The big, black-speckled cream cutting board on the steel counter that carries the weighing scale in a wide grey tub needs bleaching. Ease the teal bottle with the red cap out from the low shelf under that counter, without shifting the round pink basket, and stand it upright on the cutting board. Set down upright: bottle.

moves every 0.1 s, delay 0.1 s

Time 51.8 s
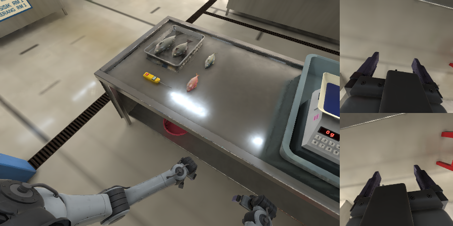C560 R602741245500600500584500445094e544654184 L525744287500600500584500445094e453653247 E533559

hold
R496498502501501499500 L495497499
R490495504504502497500 L488493498
R482492506506504495500 L478489497
R476489508508505493500 L470485495
R473486510511505491500 L464482494
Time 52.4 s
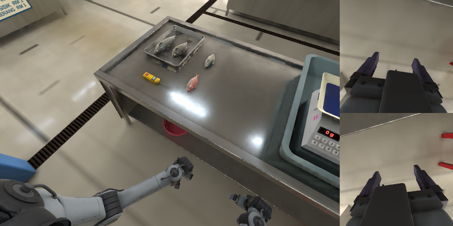C560 R597738247506600507581499441094e538655180 L518740286500600500584500445094e446654244 E533559

R471484511512506489500 L461478494
R470482511513505489500 L458477493
R471481510514504489500 L457476493
R473480508515503489500 L457476494
R474479507515502489500 L457476494
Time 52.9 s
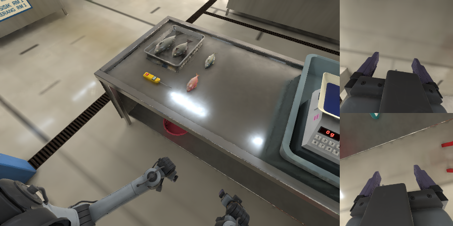C560 R581728253527592529575499434094e523653165 L496727282500600500584500445094e425654233 E533559

R476479506514500489500 L458476493
R478479505514499488500 L457476493
R481479504514498488500 L457477493
R482479502514497489500 L457477493
R484479500514496489500 L458476494
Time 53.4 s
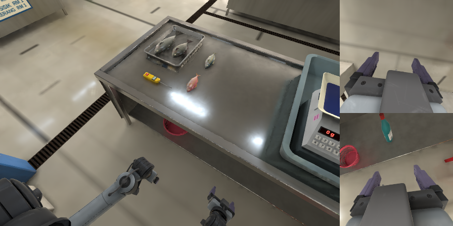C560 R569716256544572553576501435094e511647151 L472714279500600500584500445094e408647218 E533559

R486479499514495489500 L459476494
R488481498513494490500 L461478494
R491483498511494491500 L465481495
R493486498509495492500 L472485496
R495489499507496494500 L479488497
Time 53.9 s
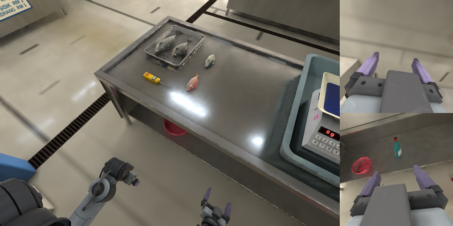C560 R561705255550549572582501443094e510642138 L450702275500600500584500445094e410637196 E533559

R497494499504497496500 L487493498
L494497500
hold
L500500501
hold
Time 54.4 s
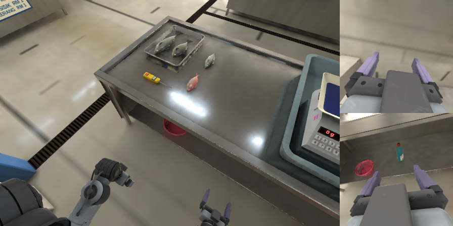C560 R560703254549542576584500446094e511641135 L445699275500600500584500445094e415634189 E533559

R500501500 L500502499
R500505500e498504501 L501505500e499505501
R501509500e498509500 L501509500e499510501
R500513500e499514499 L500513500e500515500
R500517500e500518499 L500517500e500518500
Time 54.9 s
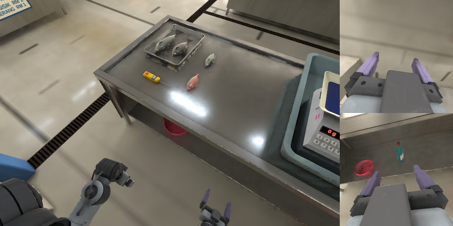C560 R560703254549542576584500446094e511640135 L445699274500600500584500445094e415634190 E533559

R500521499e501520500 L500521500e501520500
R500524500e501521501 L500524500e501520500
R500525500e501521502 L500525500e501520500
R500522500e500520501 L500522500e500520500
R500519500e500520500 L500519500e500520500
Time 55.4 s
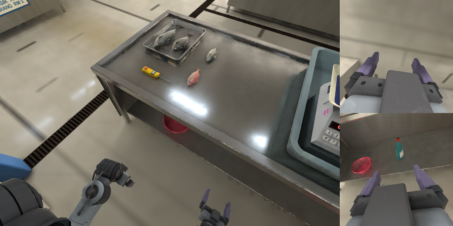C560 R560705254549542576584500446094e511640136 L445701274500600500584500445094e415633190 E533559

R500519500e500520500 L500519500e500520500
R500521500e500520500 L500520500e500520500
R500520500e500520500 L500519500e500520500
R500520500e500520500 L500520500e500520500
R500519500e500520500 L500519500e500520500
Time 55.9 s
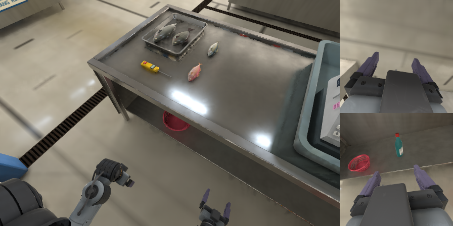C560 R560705254549542576584500446094e511640136 L445701274500600500584500445094e415633190 E533559

R500520500e500520500 L500520500e500520500
R500520500e500520500 L500520500e500520500
R500520500e500520500 L500520500e500520500
R500519500e500520500 L500519500e500520500
R500520500e500520500 L500520500e500520500
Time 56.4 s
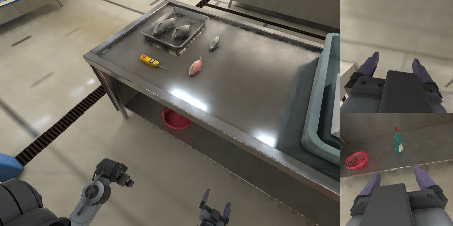C560 R560705254549542576584500446094e511640136 L445701274500600500584500445094e415633190 E533559

R500521500e500520500 L500521500e500520500
R500519500e500520500 L500519500e500520500
R500518500e500520500 L500518500e500520500
R500521500e500520500 L500520500e500520500
R500520500e500520500 L500520500e500520500
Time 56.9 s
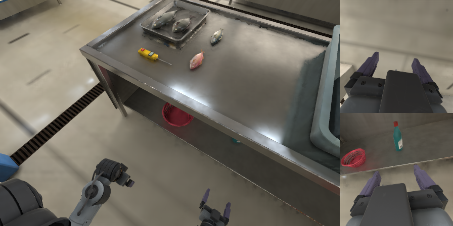C560 R560705254549542576584500446094e511640136 L445700274500600500584500445094e415633190 E533559

R500519500e500520500 L500520500e500520500
R500520500e500520500 L500520500e500520500
R500521500e500520500 L500520500e500520500
R500520500e500520500 L500520500e500520500
R500517500e499519499 L500518500e499520500
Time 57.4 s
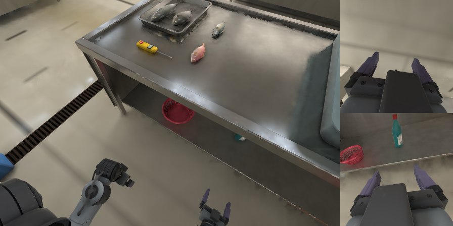C560 R560705254549542576584500446094e511640136 L445701274500600500584500445094e415633190 E533559

R500513500e499518498 L500514500e499520500
R500509500e499513498 L500509500e499514500
R500505500
L500501500
R500501500
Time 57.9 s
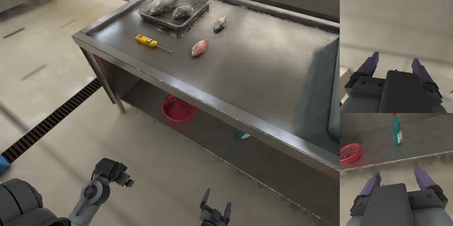C560 R560703254549542576584500446094e511641135 L445699274500600500584500445094e415634190 E533559

hold
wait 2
Le495501503
Le489501505
hold
Le495500503
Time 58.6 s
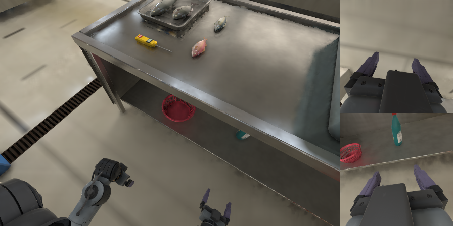C560 R560703254549542576584500446094e511641135 L445699274500600500584500445094e412634191 E533559

hold
hold
hold
B505502503
B514505508
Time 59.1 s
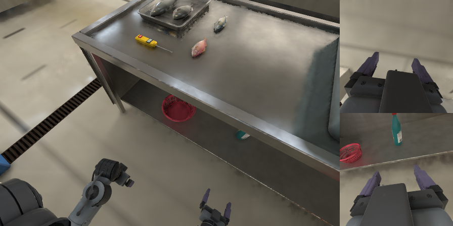C560 R560703254549542576584500446094e511641135 L445699274500600500584500445094e411635191 E533559

B525510514
B536514521
B545517526
B552520530
B556522532
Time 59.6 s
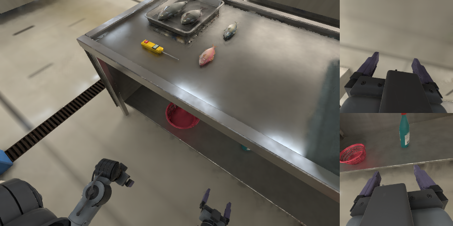C560 R560703254549542576584500446094e511641135 L445699274500600500584500445094e411634192 E533559

B557523533
B557523533
B554522532
B549520528
B541516524
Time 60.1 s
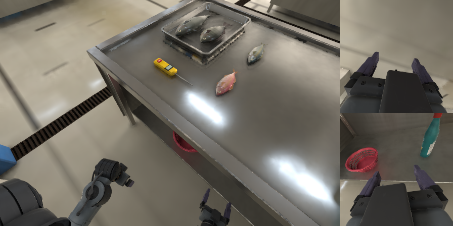C559 R560703255549542576584500446094e510641135 L445699275500600500584500445094e411635191 E533559

B533512519
B523508513
B511504507
hold
hold
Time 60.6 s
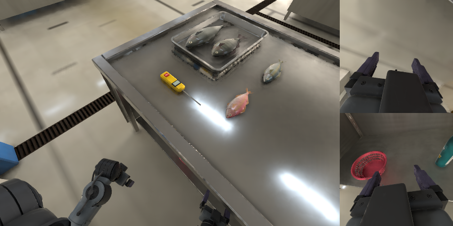C559 R561703255549542576584500446094e510641134 L446699275500600500584500445094e411635191 E533559

hold
hold
hold
hold
hold
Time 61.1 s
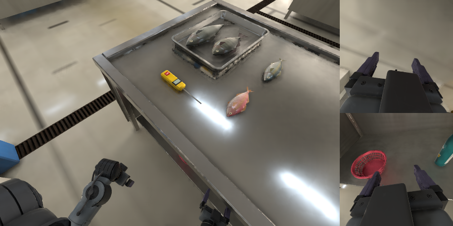C560 R560703254549542576584500446094e511641135 L445699274500600500584500445094e411635191 E533559

hold
R508503497500503500500
R518506497500506500500
R526509497500508500500
R532512495500510500500
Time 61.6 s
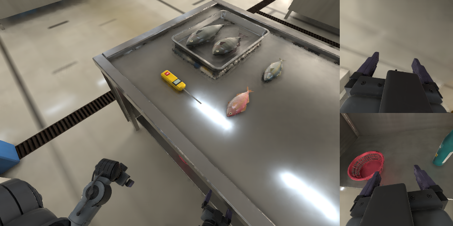C560 R564705254553542574581500442094e510641137 L445699274500600500584500445094e411634191 E533559

R539514492500513500500
R543516490500515500500
R545517490500515500500
R546516491500515500500
R547516491500516500500
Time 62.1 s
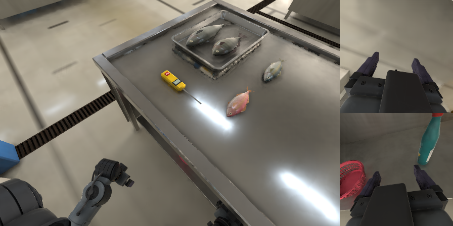C560 R586713249569542559565500424094e512647148 L445699274500600500584500445094e411634191 E533559

R546517490499516500500
R543516489499515501500
R541515490500515501500
R537514491500513500500
R531512493500511500500
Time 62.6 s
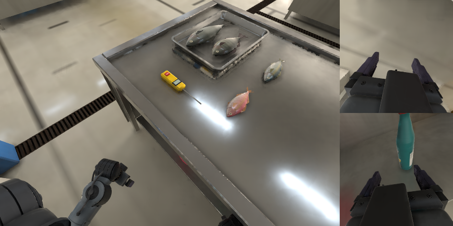C560 R611722244583542536540500408094e518652166 L445699274500600500584500445094e411634191 E533559

R524509494500508500500
R516506496499506500500
R508503497
R502501499500501501500
hold
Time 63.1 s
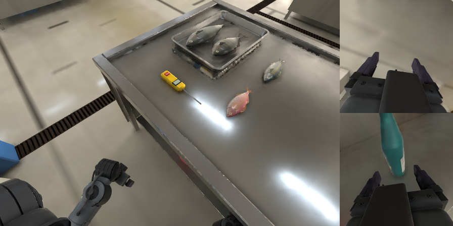C560 R623726241587542524527500404094e524654175 L445699274500600500584500445094e411635191 E533559

hold
R508501502500500498500
R517502505501500497500
R526502507501500497500
R531502509501500496500
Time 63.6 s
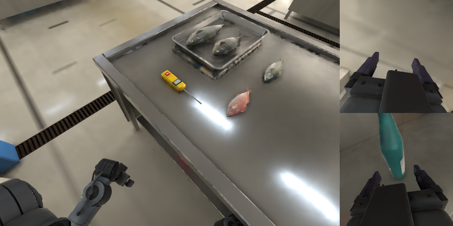C560 R627727242588540524526500403094e528654178 L445699274500600500584500445094e411634191 E533559

R533502509501500497500
R531502508500500498500
R527502507500500499500
R525502506500500499500
R521502506
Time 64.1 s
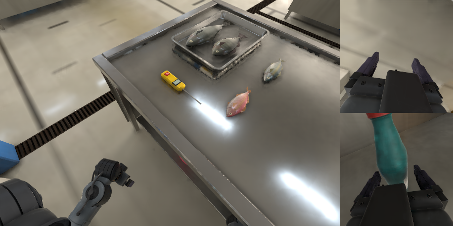C560 R644728247590535524526500403094e542654187 L445699274500600500584500445094e411635191 E533559

R517501505
R512501504501500500500
R509501502
R505501501
hold
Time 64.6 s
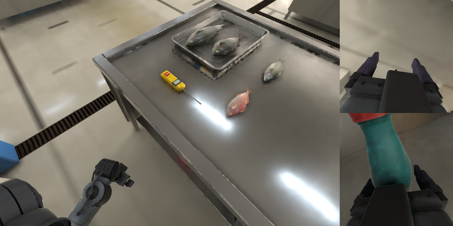C560 R653729249591534525526500403094e551652193 L445699274500600500584500445094e411635191 E533559

R499500500
R499500500500500500460
R499500500500500499460
R500500500500500499460
hold
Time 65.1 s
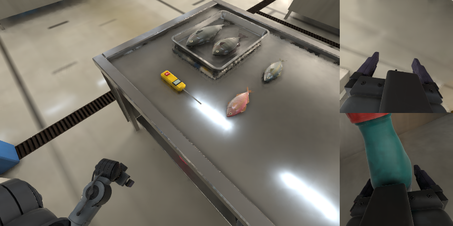C560 R653729249591534525526500403093e551652194 L445699274500600500584500445094e411635191 E533559

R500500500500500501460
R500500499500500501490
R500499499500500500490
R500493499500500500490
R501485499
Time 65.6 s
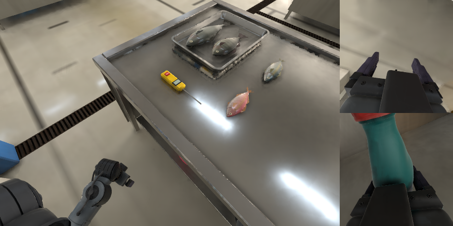C560 R653729249591534525526500404075e551652194 L445699274500600500584500445094e411635191 E533559

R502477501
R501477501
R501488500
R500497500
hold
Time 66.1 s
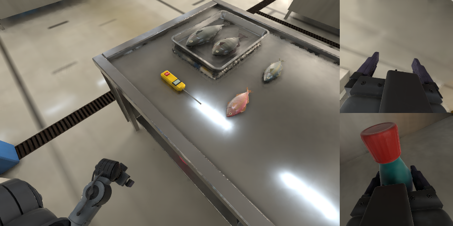C560 R653720249591534525526500404076e546654187 L445699274500600500584500445094e411635191 E533559

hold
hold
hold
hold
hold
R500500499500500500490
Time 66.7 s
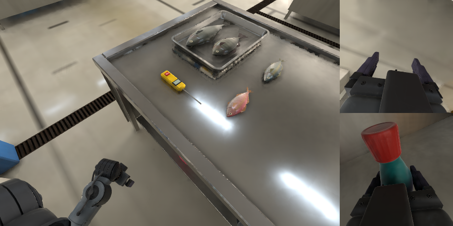C560 R653720249591534525526500404074e546654187 L445699274500600500584500445094e411635191 E533559

R500500499500500500520
hold
hold
hold
hold
hold
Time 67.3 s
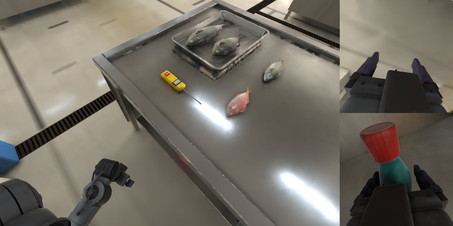C560 R653720249591534525526500404094e546654187 L445699274500600500584500445094e411635191 E533559

R500504501
R500509500
R500513500
R500515500
R500514501
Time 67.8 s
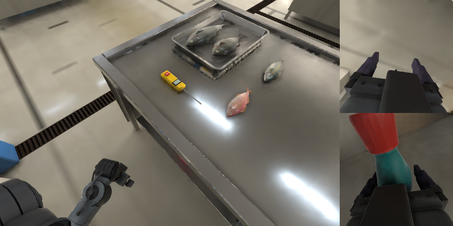C560 R653724249591534525526500404094e548653190 L445699274500600500584500445094e411635191 E533559

R501512500
R500508500
R500504500
hold
hold
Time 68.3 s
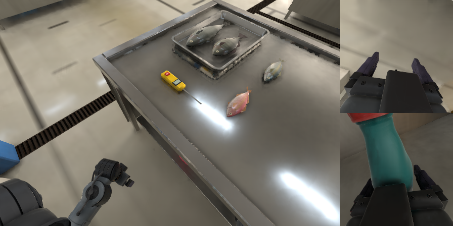C560 R653729249591534525526500404094e551652194 L445699274500600500584500445094e411635191 E533559

R502500500500500500460
R502500500500500500460
R501500500500500500460
hold
R501500500500500500460
R501500500500500500490
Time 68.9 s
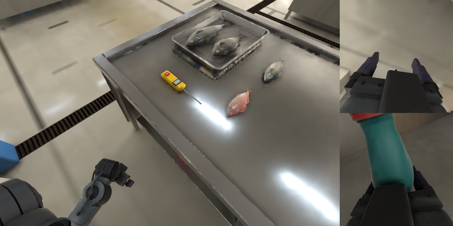C560 R653729249591534525526500404074e551652194 L445699274500600500584500445094e411635191 E533559

R501496500500500500490
R501489500500500500490
R501480501500500500500
R502476501
R502480501
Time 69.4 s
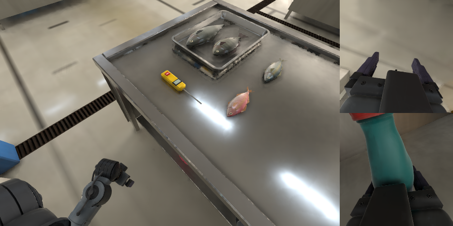C560 R653724249590535525526500404074e549653190 L445699274500600500584500445094e411634191 E533559

R502488501
hold
hold
hold
hold
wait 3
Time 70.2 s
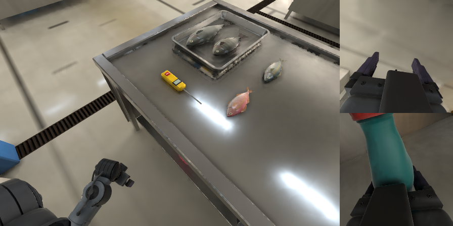C560 R653720249591534525526500404074e546654187 L445699274500600500584500445094e411634191 E533559

R502498501
hold
R502499501
hold
R501498500
R500497500
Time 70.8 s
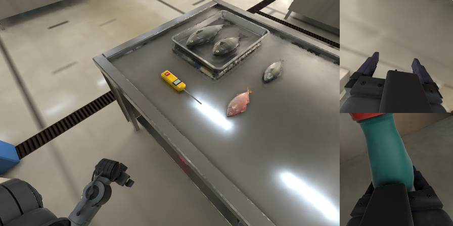C560 R653720249591534525526500404074e547654188 L445699274500600500584500445094e411634191 E533559

R493496498500499500500
R485495497500497500500
R476492494500495500500
R468490491500494500500
R461488489500493500500e473501461
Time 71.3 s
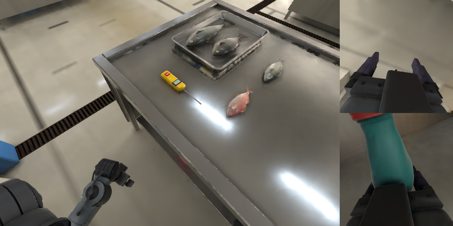C560 R645718247589535530532500405074e541655181 L445699275500600500584500445094e411635191 E533559

R457486489500491499500
R455485489500490499500
R455485489500491499500
R454485489501491499500
R454485489501491500500
